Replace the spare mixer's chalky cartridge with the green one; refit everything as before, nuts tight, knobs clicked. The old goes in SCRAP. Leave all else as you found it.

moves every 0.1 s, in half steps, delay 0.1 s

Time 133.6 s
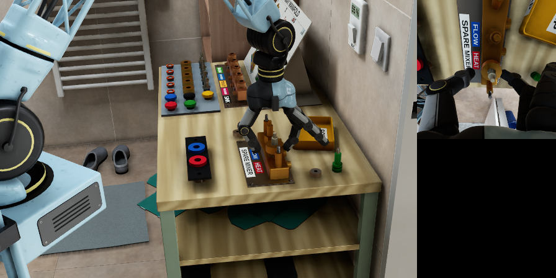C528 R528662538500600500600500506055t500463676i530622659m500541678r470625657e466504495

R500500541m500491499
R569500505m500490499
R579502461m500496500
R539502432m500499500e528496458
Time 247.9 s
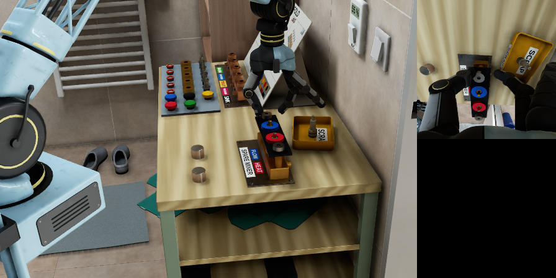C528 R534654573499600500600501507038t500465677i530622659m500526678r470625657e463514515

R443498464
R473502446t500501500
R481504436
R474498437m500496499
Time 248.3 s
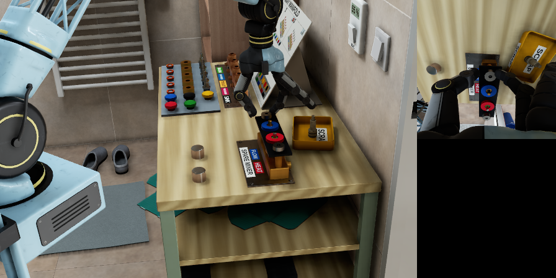C528 R526654568501600500600499507034t500473675i530622659m500530679r470625657e458509512

R508494469m500493499e512492477
R555498503m500494499
R557506534m500498500
R527506556
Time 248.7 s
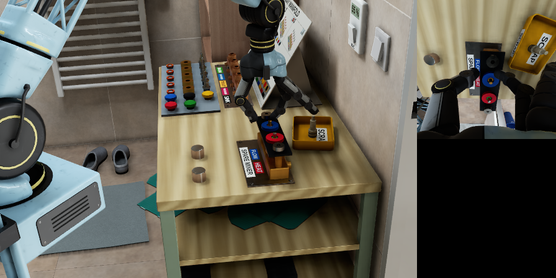C528 R529654561500600500600500506030t500472676i530622659m500526678r470625657e460507508

R517500565m500501500
R527496565
R495500533t500507499
R450500495t500508499
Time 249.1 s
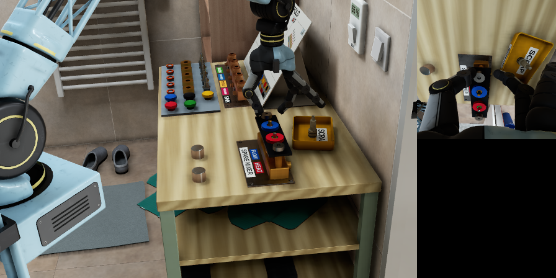C528 R534654573499600500600501507037t500466677i530622659m500526678r470625657e463514514

R443500464t500503499
R472502447t500501500
R481502436t500499500
R474498436m500496499
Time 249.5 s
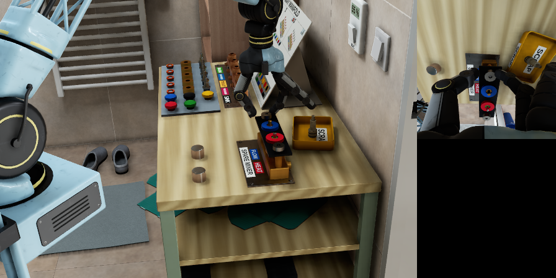C528 R526654568501600500600499507034t500473676i530622659m500530679r470625657e459509511

R507494468m500493499
R554498505
R557506534m500498500
R527508554
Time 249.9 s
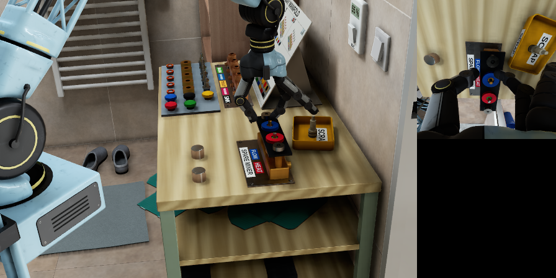C528 R529654561500600500600500506031t500472676i530622659m500526678r470625657e460507508

R518500566m500501500
R527496565
R495500533t500507499
R448500496t500509498
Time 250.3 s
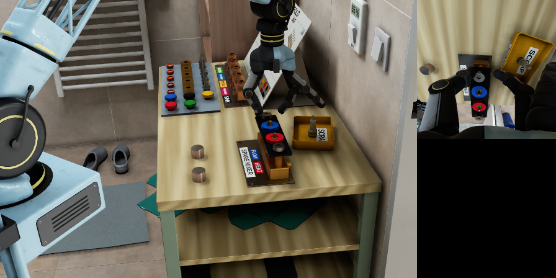C528 R534654573499600500600501507037t500465677i530622659m500526678r470625657e463514514

R443498464t500504499
R473502446t500501500
R481504434t500499500
R470498436m500496499
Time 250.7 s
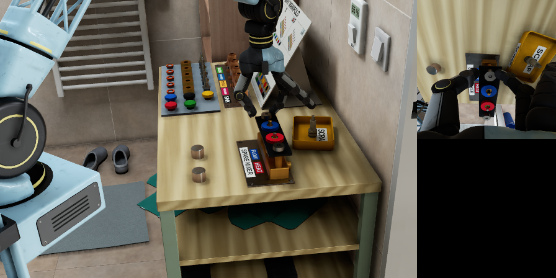C528 R527654568501600501600499507034t500473676i530622659m500530679r470625657e459509512

R496494468m500493499
R537498500
R543504522
R519502534m500501500
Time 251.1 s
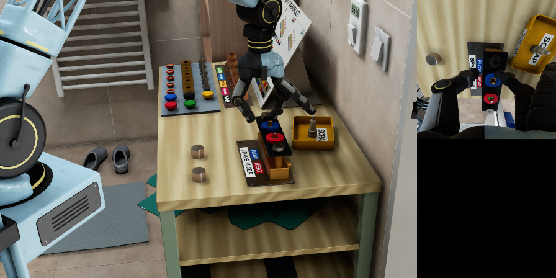C528 R527654561500600500600500507031t500472676i530622659m500526678r470625657e459506508

R502500533m500501500
R502500522
hold
hold
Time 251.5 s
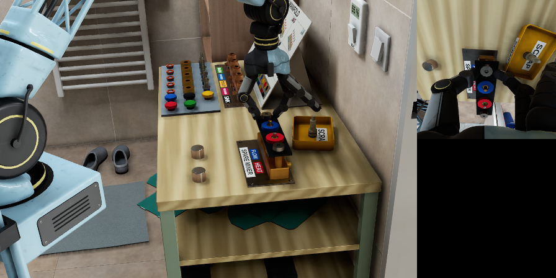C528 R529654566500600500600500506031t500472676i530622659m500526678r470625657e460509511

R499500502
hold
hold
hold
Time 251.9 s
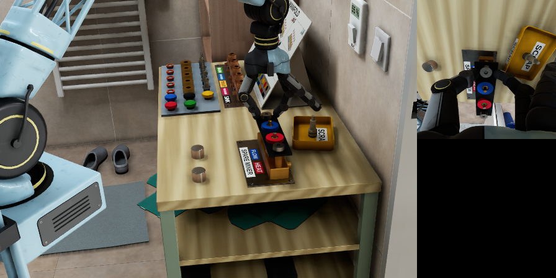C528 R529654567500600500600500506031t500472676i530622659m500526678r470625657e460510511

Rt500501500i500502498m500498500
Rt500505500m500495500
R500500500500502500500
Ri500503497m500496500
Rt500501499i500503497m500498499r500499501
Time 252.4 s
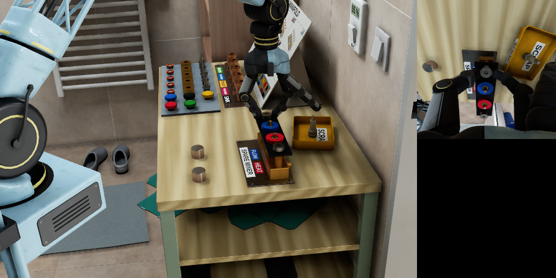C528 R529654567500600500600500506025t500474676i530621660m500523678r470625657e460510512

R501500498500504500500t500505498i500501499m500491497r500497503
R500500500500518500500t500509496i500497503m500485494r500493506
R498500499500534500500t500511496i500493505m500484494r500491507
R498500499500544500500t500509497i500492506m500488495r500492507
